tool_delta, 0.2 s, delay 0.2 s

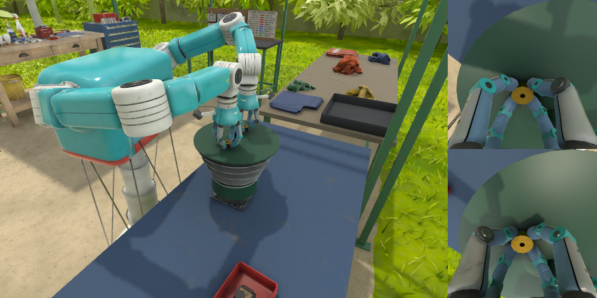R 14 412 679, 2 100 -2, 50 1 87, 22, tips 0 -18 122, 18 0 122, 0 17 123, -18 0 122. L 78 412 790, 0 100 0, 87 0 -49, 21, tips 0 17 122, 17 0 122, 0 -17 122, -17 0 122. Base. Camera 679, 1 54 84, 100 -1 0

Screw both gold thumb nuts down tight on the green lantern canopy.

R500500499500501595485t500511495i485500493m500484492r515500493 L500500499500499595485t500490495i486500493m500515493r514500493
